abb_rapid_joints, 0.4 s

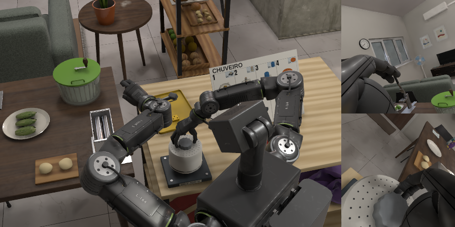R joints 110 69 -120 118 95 -41 -8, 468 -222 157, 0 -2 -100, 61 79 -2, 57, tips 13 4 104, 20 74 105, 5 74 106, -9 34 55, -18 33 49. L joints 118 17 -97 105 33 -73 115, 574 -81 441, 65 -37 -67, -75 -15 -64, 76, tips 13 5 104, 20 -84 105, 5 -83 105, -8 -33 56, -18 -33 50. Torso joints 710. Base. Camera -342 722 1412, 51 -55 -66, -75 -66 -3
T_ROB_R: MoveAbsJ [109.9,69.0,-119.7,117.6,95.2,-41.3,-7.9], vmax, fine, tool0;
T_ROB_R: g_MoveTo 57.3;
T_ROB_R: Set_thumb [12.6,4.3,104.2];
T_ROB_R: Set_index [20.2,74.2,105.5];
T_ROB_R: Set_middle [4.9,74.2,105.6];
T_ROB_R: Set_ring [-8.5,33.9,55.2];
T_ROB_R: Set_little [-17.8,33.0,49.4];
T_ROB_L: MoveAbsJ [117.6,16.9,-96.9,105.5,32.7,-73.2,115.5], vmax, fine, tool0;
T_ROB_L: g_MoveTo 76.1;
T_ROB_L: Set_thumb [12.9,5.0,104.3];
T_ROB_L: Set_index [20.4,-84.1,105.3];
T_ROB_L: Set_middle [5.3,-83.5,105.5];
T_ROB_L: Set_ring [-8.4,-33.5,56.0];
T_ROB_L: Set_little [-18.1,-33.1,49.9];
Set_torso [710.3];
Set_base [0.0,0.0,0.0];

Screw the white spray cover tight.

T_ROB_R: MoveAbsJ [98.6,58.1,-107.6,95.6,129.9,-68.4,-78.8], vmax, fine, tool0;
T_ROB_R: g_MoveTo 57.1;
T_ROB_R: Set_thumb [12.5,4.3,104.2];
T_ROB_R: Set_index [20.1,74.9,105.5];
T_ROB_R: Set_middle [4.9,74.0,105.6];
T_ROB_R: Set_ring [-8.6,33.7,54.7];
T_ROB_R: Set_little [-17.3,33.1,49.6];
T_ROB_L: MoveAbsJ [117.6,16.9,-96.8,105.5,32.8,-73.2,115.5], vmax, fine, tool0;
T_ROB_L: g_MoveTo 76.5;
T_ROB_L: Set_thumb [13.0,5.1,104.3];
T_ROB_L: Set_index [20.4,-84.6,105.0];
T_ROB_L: Set_middle [5.3,-83.4,105.2];
T_ROB_L: Set_ring [-8.5,-33.4,55.9];
T_ROB_L: Set_little [-17.5,-33.1,49.3];
Set_base [0.0,0.1,0.0];
